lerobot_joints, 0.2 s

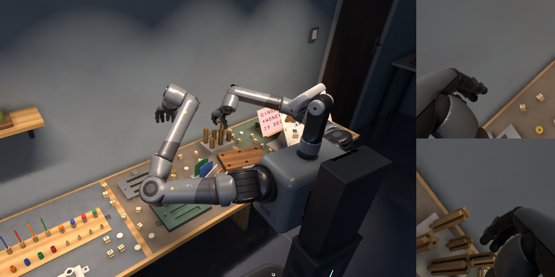R joints 77 39 -60 73 -134 77 -149, 694 -75 167, 7 -34 -94, 98 20 0, 51, tips 17 13 123, 27 81 125, 6 81 125, -13 40 67. L joints 44 64 -11 120 62 -101 44, 565 269 334, 0 0 -100, -100 0 0, 96, tips 17 13 122, 29 -106 123, 6 -107 125, -18 -107 121. Torso joints 575. Base. Camera -445 654 1012, 71 -41 -57, -48 -88 2
{"right_j1.pos": 77.2, "right_j2.pos": 39.1, "right_j3.pos": -60.2, "right_j4.pos": 73.0, "right_j5.pos": -133.6, "right_j6.pos": 76.7, "right_j7.pos": -148.7, "right_grip.pos": 53, "right_thumb_x.pos": 17.1, "right_thumb_y.pos": 13.3, "right_thumb_z.pos": 123.2, "right_index_x.pos": 26.6, "right_index_y.pos": 80.5, "right_index_z.pos": 124.7, "right_middle_x.pos": 5.6, "right_middle_y.pos": 81.1, "right_middle_z.pos": 124.7, "right_ring_x.pos": -13.1, "right_ring_y.pos": 40.1, "right_ring_z.pos": 66.9, "left_j1.pos": 44.2, "left_j2.pos": 63.6, "left_j3.pos": -11.1, "left_j4.pos": 119.9, "left_j5.pos": 61.9, "left_j6.pos": -100.9, "left_j7.pos": 43.6, "left_grip.pos": 100, "left_thumb_x.pos": 16.8, "left_thumb_y.pos": 12.6, "left_thumb_z.pos": 122.0, "left_index_x.pos": 29.1, "left_index_y.pos": -106.0, "left_index_z.pos": 123.5, "left_middle_x.pos": 5.6, "left_middle_y.pos": -106.9, "left_middle_z.pos": 124.6, "left_ring_x.pos": -18.0, "left_ring_y.pos": -107.0, "left_ring_z.pos": 121.0, "t1.pos": 574.9, "forward.pos": 0.0, "left.pos": 0.0, "turn_left.pos": 0.0}

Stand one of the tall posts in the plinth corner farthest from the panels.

{"right_j1.pos": 76.8, "right_j2.pos": 38.6, "right_j3.pos": -60.6, "right_j4.pos": 72.5, "right_j5.pos": -134.1, "right_j6.pos": 76.0, "right_j7.pos": -148.3, "right_grip.pos": 42, "right_thumb_x.pos": 17.0, "right_thumb_y.pos": 18.9, "right_thumb_z.pos": 123.1, "right_index_x.pos": 26.6, "right_index_y.pos": 75.7, "right_index_z.pos": 124.6, "right_middle_x.pos": 5.6, "right_middle_y.pos": 76.4, "right_middle_z.pos": 124.6, "right_ring_x.pos": -13.1, "right_ring_y.pos": 40.0, "right_ring_z.pos": 66.6, "left_j1.pos": 44.2, "left_j2.pos": 63.6, "left_j3.pos": -11.1, "left_j4.pos": 119.9, "left_j5.pos": 61.9, "left_j6.pos": -100.9, "left_j7.pos": 43.6, "left_grip.pos": 100, "left_thumb_x.pos": 16.8, "left_thumb_y.pos": 12.6, "left_thumb_z.pos": 122.0, "left_index_x.pos": 29.1, "left_index_y.pos": -106.0, "left_index_z.pos": 123.5, "left_middle_x.pos": 5.6, "left_middle_y.pos": -106.9, "left_middle_z.pos": 124.6, "left_ring_x.pos": -18.0, "left_ring_y.pos": -107.0, "left_ring_z.pos": 121.0, "t1.pos": 574.9, "forward.pos": -0.1, "left.pos": 0.0, "turn_left.pos": 0.0}
